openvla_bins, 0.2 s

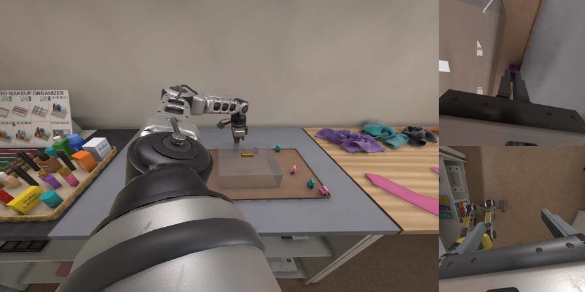R 361 273 -297, 0 81 58, 32 55 -77, 110. L 85 3 741, 0 81 58, -5 -58 81, 7. Base. Head 71 36. Camera 1273, 0 -81 -58

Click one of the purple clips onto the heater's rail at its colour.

128 128 128 128 128 128 255 128 124 125 128 128 128 0 128 128 128 128 128
